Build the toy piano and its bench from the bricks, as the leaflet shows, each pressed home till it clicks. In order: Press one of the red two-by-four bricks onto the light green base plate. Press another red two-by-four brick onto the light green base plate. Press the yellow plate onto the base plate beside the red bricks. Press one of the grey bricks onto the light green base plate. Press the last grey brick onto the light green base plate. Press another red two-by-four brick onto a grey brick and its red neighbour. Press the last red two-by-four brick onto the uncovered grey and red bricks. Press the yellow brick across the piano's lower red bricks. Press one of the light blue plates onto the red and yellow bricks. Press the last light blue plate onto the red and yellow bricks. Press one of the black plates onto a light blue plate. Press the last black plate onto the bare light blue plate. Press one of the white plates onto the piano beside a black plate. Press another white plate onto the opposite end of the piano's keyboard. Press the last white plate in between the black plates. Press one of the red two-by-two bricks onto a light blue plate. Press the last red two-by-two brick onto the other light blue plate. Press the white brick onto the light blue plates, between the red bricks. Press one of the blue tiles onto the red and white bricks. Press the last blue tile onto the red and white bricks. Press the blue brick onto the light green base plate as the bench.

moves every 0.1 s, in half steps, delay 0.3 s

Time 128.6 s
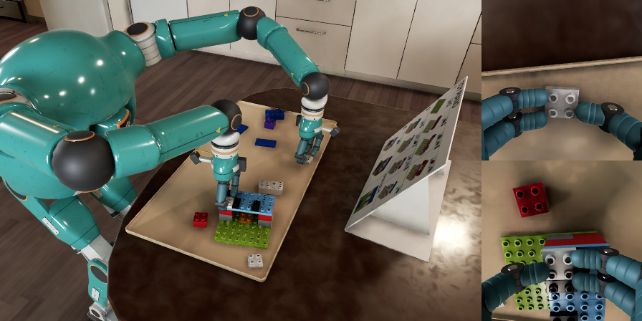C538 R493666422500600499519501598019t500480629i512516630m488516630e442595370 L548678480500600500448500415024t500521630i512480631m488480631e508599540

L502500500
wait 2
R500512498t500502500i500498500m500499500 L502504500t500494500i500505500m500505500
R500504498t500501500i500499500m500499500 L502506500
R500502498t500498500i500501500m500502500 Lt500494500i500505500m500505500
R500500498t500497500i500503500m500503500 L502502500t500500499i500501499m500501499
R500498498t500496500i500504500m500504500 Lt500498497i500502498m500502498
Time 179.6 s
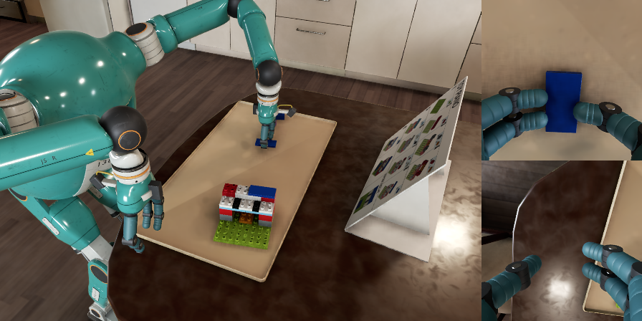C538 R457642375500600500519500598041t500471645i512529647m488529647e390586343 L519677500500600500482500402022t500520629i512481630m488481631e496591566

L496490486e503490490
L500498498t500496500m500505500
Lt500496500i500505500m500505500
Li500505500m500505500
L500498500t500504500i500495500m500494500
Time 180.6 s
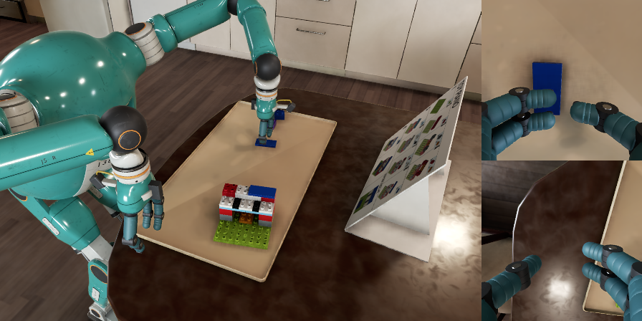C538 R457642375500600500519500598041t500471645i512529647m488529647e390586343 L518671496500600500482500402021t500520629i512482630m488482631e497588564

L500480500
hold
hold
L500500500
hold
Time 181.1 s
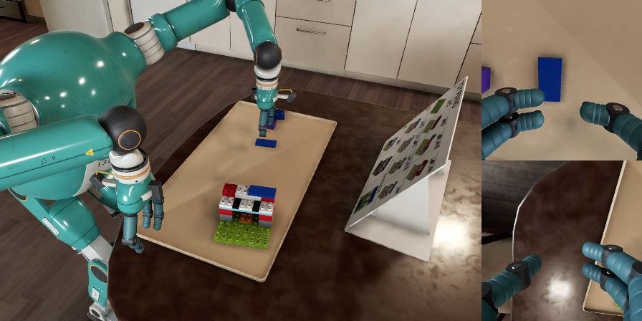C538 R457642375500600500519500598041t500471645i512529647m488529647e390586343 L518663496500600500482500402031t500525629i512477631m488477631e495586565

L500502500
L500508504
L503516510
L506526513
L506530515
L504526514
L503520512
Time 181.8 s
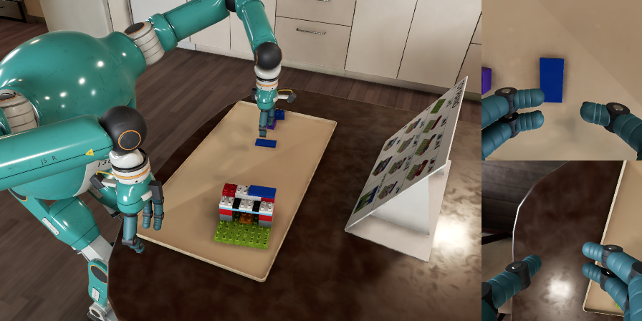C538 R457642375500600500519500598041t500471645i512529647m488529647e390586343 L518666497500600500482500402031t500525629i512477631m488477631e495587566

L501512506
L500504502
hold
hold
L500522500500498500500
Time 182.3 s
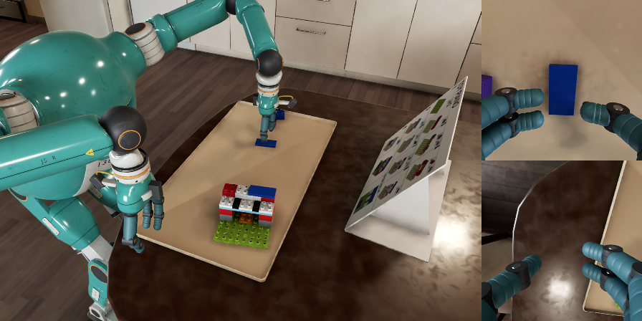C538 R457642375500600500519500598041t500471645i512529647m488529647e390586343 L519671500500600500482500402031t500525629i512477631m488477631e495589567

L500542500
L502538500e507506491
L500522500
L500508498
L500504500
hold
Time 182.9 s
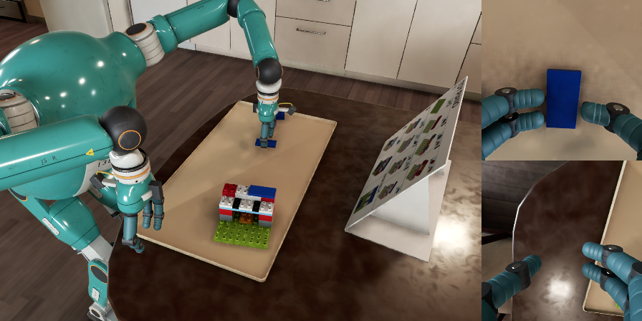C538 R457642375500600500519500598041t500471645i512529647m488529647e390586343 L519678500500600500483500401031t500525629i512477631m488477631e497591565

hold
L498500500t500495500i500504500m500504500
L498502500t500494500i500505500m500505500
Li500505500m500505500
L500500500t500501500i500501500m500501500
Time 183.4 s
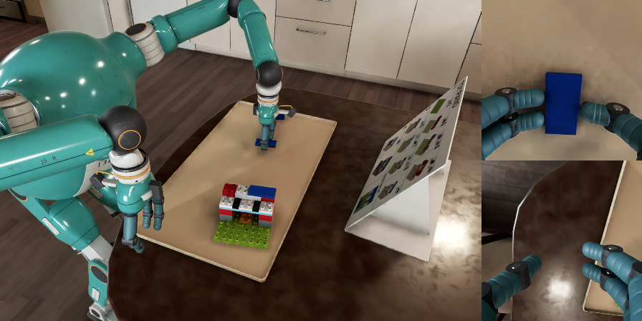C538 R457642375500600500519500598041t500471645i512529647m488529647e390586343 L519679500500600500483500402030t500524630i512477631m488477631e497591565

L500498500t500499499i500501499m500501499
L500496500
L500488500t500498499i500502499m500502499
L500482498
L496474486
L490468469
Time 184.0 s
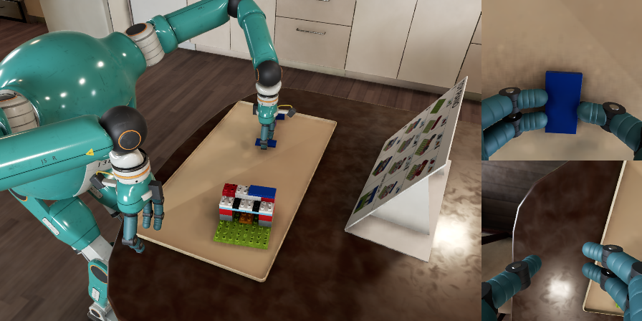C538 R457642375500600500519500598041t500471645i512529647m488529647e390586343 L519678500500600500483500402025t500522630i512480630m488480630e497591566

L484470445
L478476430
L475476416e525482433
L474476410e524480423
L474478410e521488421
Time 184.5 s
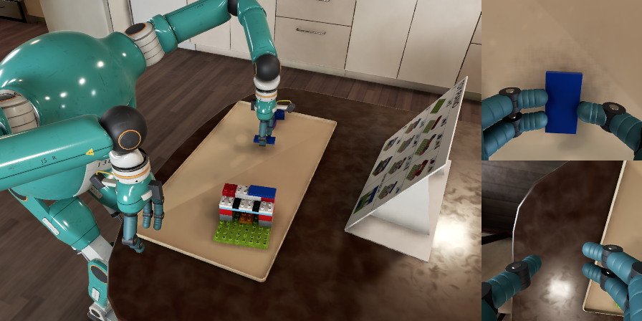C538 R457642375500600500519500598041t500471645i512529647m488529647e390586343 L516671491500600500483500402025t500522630i512480630m488480630e500588558

L474478408498500500500e517490418
L474478408e511488418
L474476410498502500500e507490415
L472476411e503492415
L472478411e497490416
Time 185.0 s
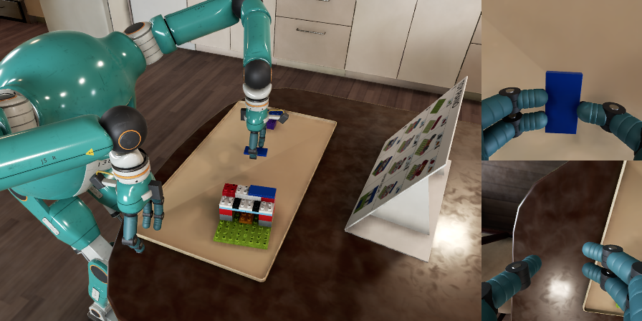C538 R457642375500600500519500598041t500471645i512529647m488529647e390586343 L509665467500600500483500402025t500522630i512480630m488480630e505584536

L474478412
L475478416
L477486424
L481494436
L487500453
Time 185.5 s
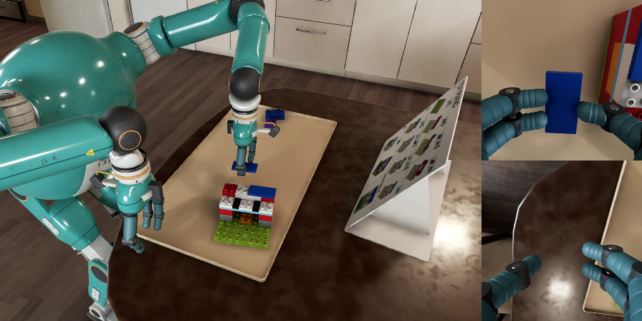C538 R457642375500600500519500598041t500471645i512529647m488529647e390586343 L502658442500600500482500402025t500522630i512480630m488480630e504582513

L490502469
L494500483
hold
L502500500
hold
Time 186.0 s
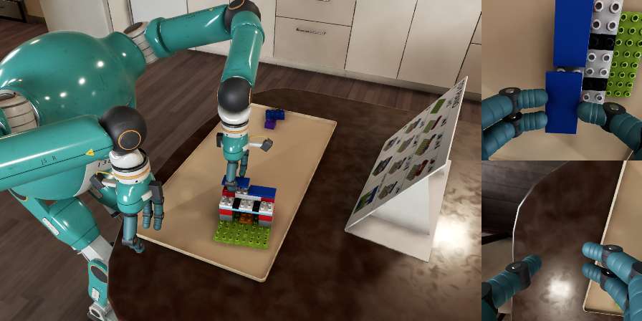C538 R457642375500600500519500598041t500471645i512529647m488529647e390586343 L497657428500600500482500402025t500522630i512480630m488480630e501583502

hold
hold
L500504500
L502508500502502498500
L502510502
L502510502
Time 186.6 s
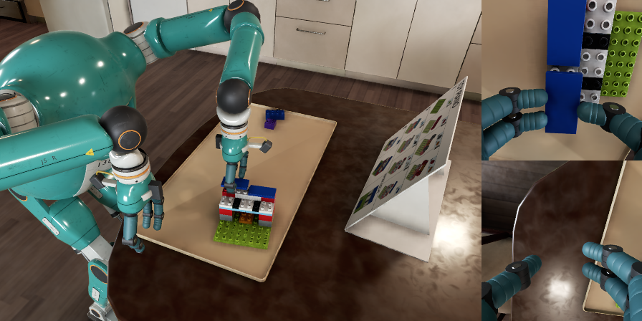C538 R457642375500600500519500598041t500471645i512529647m488529647e390586343 L497657428500600499482499402025t500522630i512480630m488480630e501584502

hold
L502504500
L502504500
L502504500
L500504500
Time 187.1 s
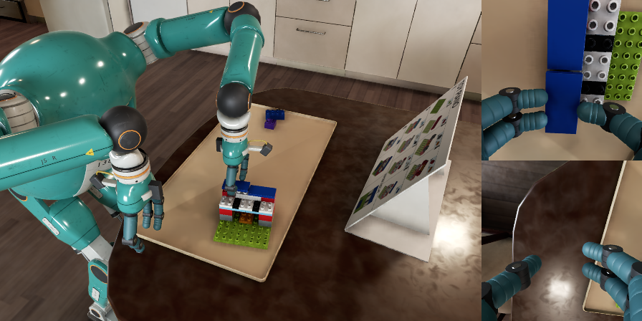C538 R457642375500600500519500598041t500471645i512529647m488529647e390586343 L498659428501600500481500402025t500522630i512480630m488480630e501584501

L500506500
hold
hold
L500512500t500496498i500503499
L500524500t500491496i500507498m500506498
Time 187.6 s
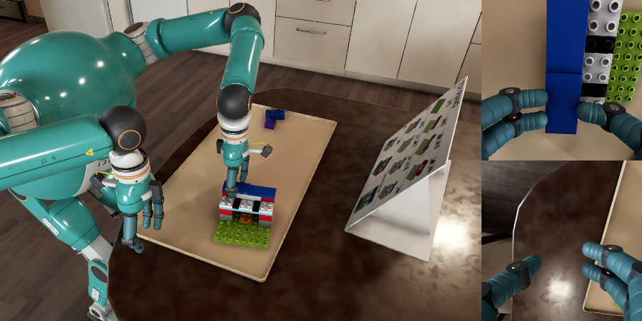C538 R457642375500600500519500598041t500471645i512529647m488529647e390586343 L498661428501600500481500402025t500522630i512480630m488480630e501585501

L500530500t500486493i500511496m500511496
L500536500t500485493i500514495m500514495
L500534502
L500534502i500514495
hold
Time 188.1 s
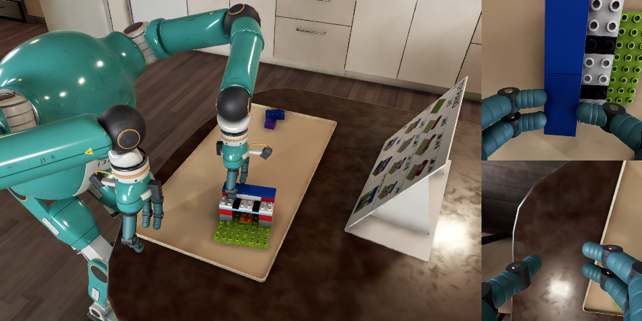C538 R457642375500600500519500598041t500471645i512529647m488529647e390586343 L498662428501600499481500402026t500522628i512479630m488479629e502586501

hold
L500518500t500492497i500507498m500507498e500502498
L500504500t500500501i500501500m500501500e496490498
L500500500t500502500i500499500m500499500e498494502
L500500500t500503500i500497500m500497500
L500498500t500504500i500496500m500496500
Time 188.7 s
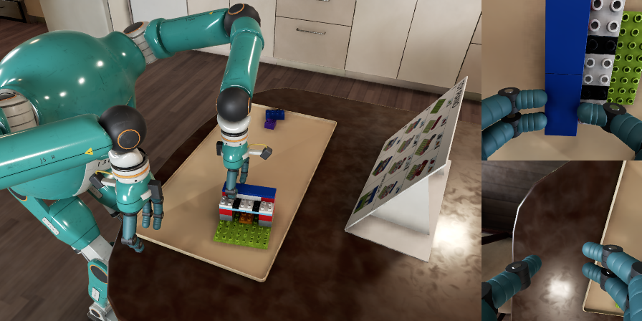C538 R457642375500600500519500598041t500471645i512529647m488529647e390586343 L498662428501600500481500402026t500522629i512479629m488479629e501585501

L500494500
L500486500i500497501m500497501
L500480504t500501501
L507482525500508500500
L514490551500518500500m500499501
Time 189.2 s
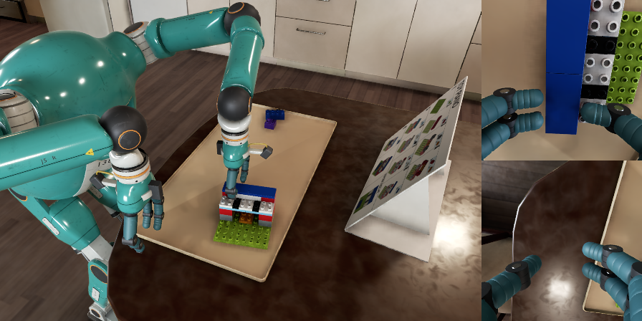C538 R457642375500600500519500598041t500471645i512529647m488529647e390586343 L498660428501600500481500402033t500526629i512476629m488476629e501584501

L520500574500526500500
L524506588500532500500
L525508594500534500500
L525510596502534502500e504500592
L525510596502534502500
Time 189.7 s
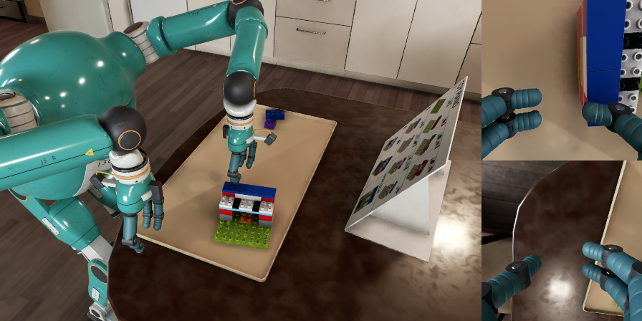C538 R457642375500600500519500598041t500471645i512529647m488529647e390586343 L502658443501600500463500407035t500527630i512475630m488474631e504583517

L525510596500534500500
L525510596500534500500
L525510594502534502500
L525508594502534500500
L525508594502534500500e471506584
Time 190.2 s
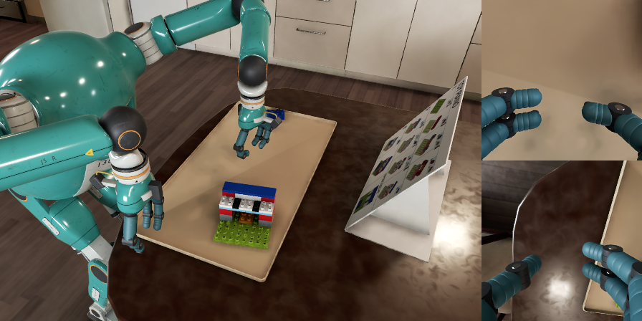C538 R457642375500600500519500598041t500471645i512529647m488529647e390586343 L509661470501600499435500424035t500527630i512475630m488474631e504585543

L525510596502534502500e465504582
L527510596500534502500e462510577
L527510596500534500500e458510573
L525510594500536500500
L525510594502536500500
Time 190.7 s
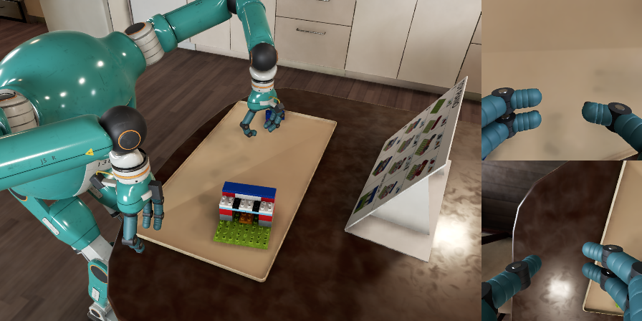C538 R457642375500600500519500598041t500471645i512529647m488529647e390586343 L516663496500600499414500448035t500527630i512475630m488474631e495588567

L525510594502534500500
L524510592500534500500
L524508590500532500500
L521508580502528500500
L518506566502524500500
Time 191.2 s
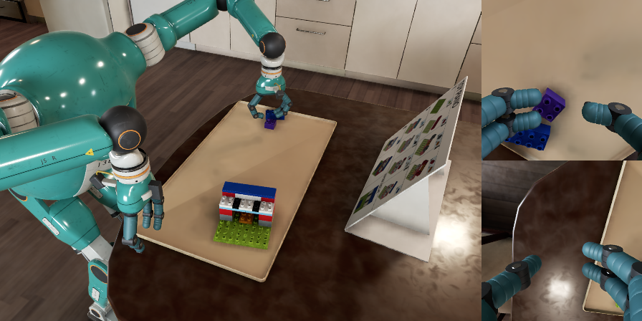C538 R457642375500600500519500598041t500471645i512529647m488529647e390586343 L523666522500600499402500479035t500527630i512475630m488474631e483591583

L514504549500520500500
L510502533500514500500
L504502516
hold
L500500500
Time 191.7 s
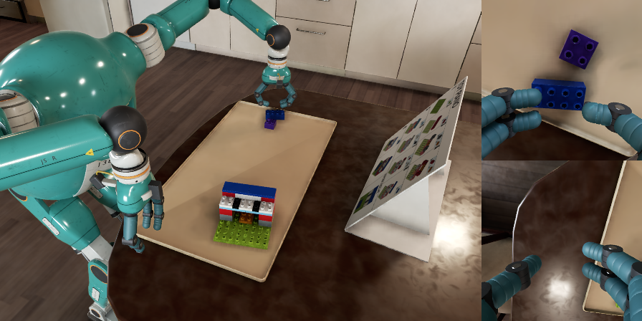C538 R457642375500600500519500598041t500471645i512529647m488529647e390586343 L528667538500600499400500500035t500527630i512475630m488474631e475592590

hold
L500502500t500504500i500496500m500496500
L502506500t500509503i500491504m500492503
L502512500t500508503m500492503
L502514500i500494503
L502514498
L502514500
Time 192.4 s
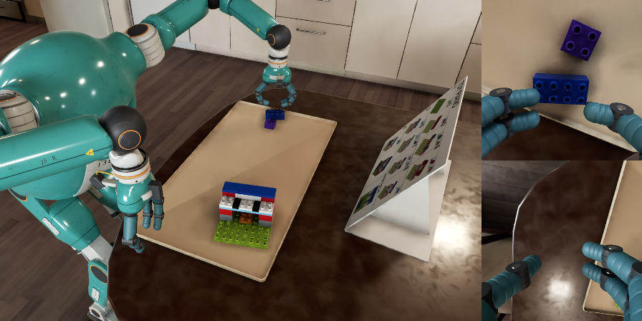C538 R457642375500600500519500598041t500471645i512529647m488529647e390586343 L528668539500600500400500500045t500532631i512470632m488469632e476592589

L500514500
L500514500
L500514500
hold
hold
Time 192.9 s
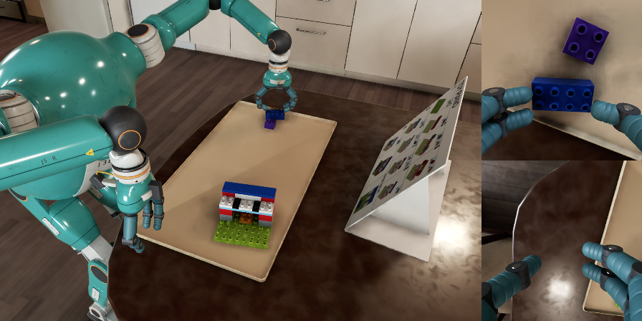C538 R457642375500600500519500598041t500471645i512529647m488529647e390586343 L529672539500600500400500500052t500535633i512466634m488466634e477592589

hold
L500502498t500494497i500505497m500505497
hold
L500506500
L500506500t500500499i500499501m500500501
L500504500t500497499i500501500m500502500
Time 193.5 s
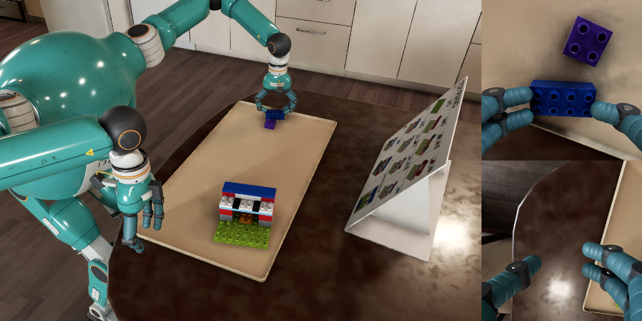C538 R457642375500600500519500598041t500471645i512529647m488529647e390586343 L529674539500600500400500500048t500533632i512467633m488468632e477592589

L500500500t500494499i500504500m500504500
L500494500t500495499i500503500m500502500
L500486498t500494498i500503499m500504499
L496474486i500504499
L493464471500502500500t500494497i500505498m500505498
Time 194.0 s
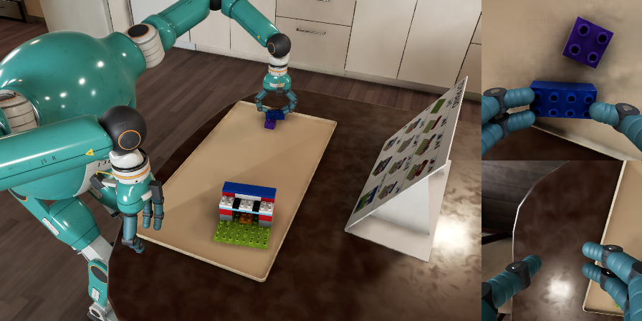C538 R457642375500600500519500598041t500471645i512529647m488529647e390586343 L529674539500600500400500500048t500533631i512468632m488468632e477592589

L490462447t500493497m500506498
L488466425500504500500
L484476409e543484455
L481484404500504500500e548484446
L481484402500504500500
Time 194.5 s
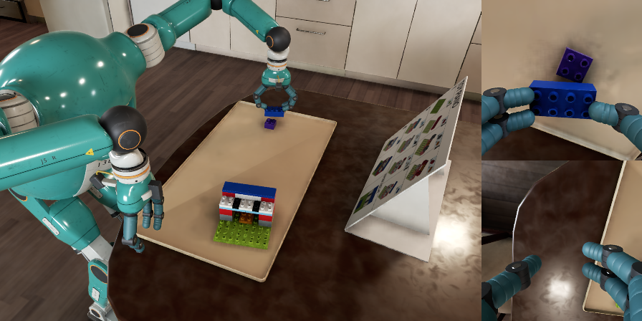C538 R457642375500600500519500598041t500471645i512529647m488529647e390586343 L526665528500600500400500502048t500533631i512468632m488468632e480591585

L479488402500504502500
L481486400500504500500
L483486401
L481486400500504500500e539486421
L481488402e535486418
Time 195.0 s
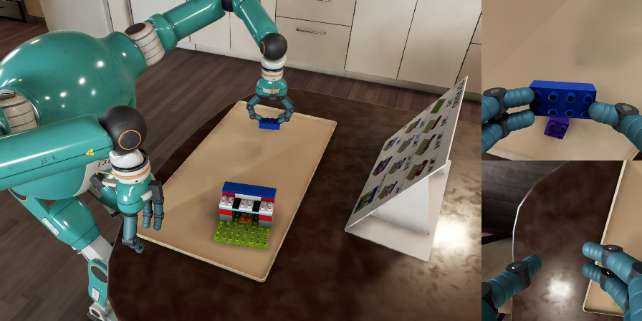C538 R457642375500600500519500598041t500471645i512529647m488529647e390586343 L521661500500600500400500506048t500533631i512468632m488468632e494588569

L481486402498504500500e531490414
L481486400498504500500e524488413
L481486402498504500500
L481486400500504498500
L481486400500504498500
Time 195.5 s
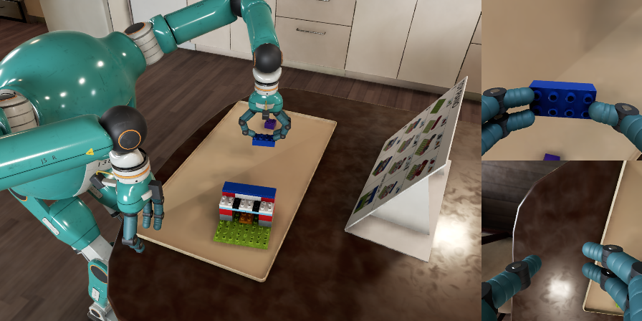C538 R457642375500600500519500598041t500471645i512529647m488529647e390586343 L515657473500600500400499509048t500533631i512468632m488468632e503585546

L481486402498504500500
L481486402498504500500
L481486400500504500500e489496403
L479490400500504500500e483498403
L479496402500504498500e479508406
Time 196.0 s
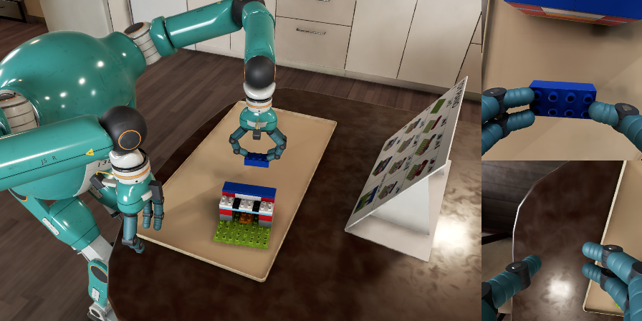C538 R457642375500600500519500598041t500471645i512529647m488529647e390586343 L511654448500600500401500513048t500533631i512468632m488468632e506585525

L481502402498504498500e473510402
L481510404498504500500
L484528411498504500500
L485550423
L490560445500502498500
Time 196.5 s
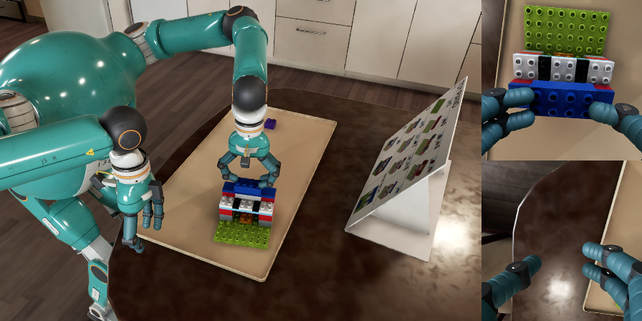C538 R457642375500600500519500598041t500471645i512529647m488529647e390586343 L504653418500600500401500517048t500533631i512468632m488468632e498587492

L494560462
L497546476
L498532486498502500500
L499516494
hold
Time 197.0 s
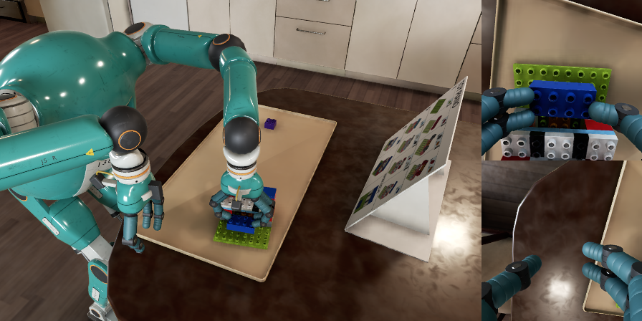C538 R457642375500600500519500598041t500471645i512529647m488529647e390586343 L501667404500600500402500518048t500533631i512468632m488468632e492598477

hold
L500500500
hold
L500504500500500498500
L500508498499498494500
L500510498499498494500
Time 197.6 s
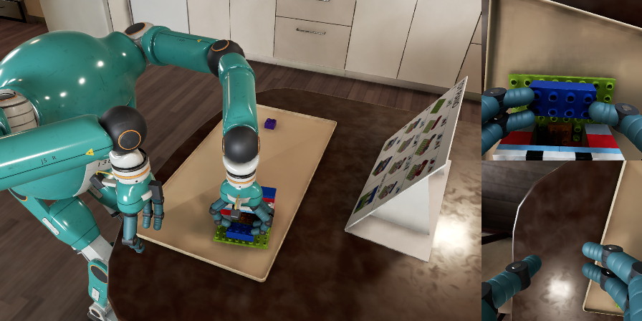C538 R457642375500600500519500598041t500471645i512529647m488529647e390586343 L501670403500600500402500519048t500533631i512468632m488468632e492599477

L498508500502500496500
L498508500
L500506500500500500500
L502504500
hold
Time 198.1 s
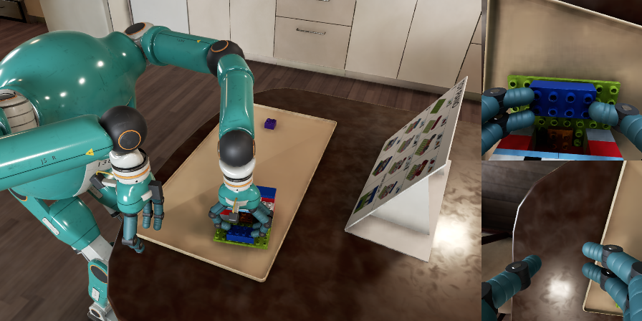C538 R457642375500600500519500598041t500471645i512529647m488529647e390586343 L501672403504600500402504519048t500533631i512468632m488468632e491600476

hold
L500514500t500489497i500509498m500510497
L500526500t500483494i500513496m500514495
L502532500i500514496
L502538502m500515495
L502536500t500483494i500514495
